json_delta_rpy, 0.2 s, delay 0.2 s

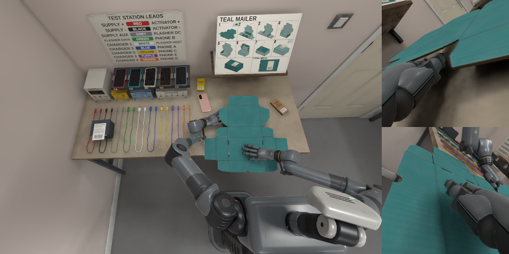R 382 -84 793, 10 19 -98, 40 89 21, 29, tips 58 103 74, 33 143 96, 6 155 100, -22 145 95. L 635 150 787, 21 -35 -91, -46 79 -41, 28, tips 58 -103 74, 33 -142 97, 6 -153 102, -22 -144 97. Base. Camera 100 300 1940, 41 2 -91, -2 -100 -3

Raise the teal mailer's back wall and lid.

{"right": {"position": {"x": 0.5, "y": 0.3, "z": -2.4}}, "left": {"grip": 0.32, "index": {"index_x": 0.2, "index_y": -1.6, "index_z": -3.5}}}
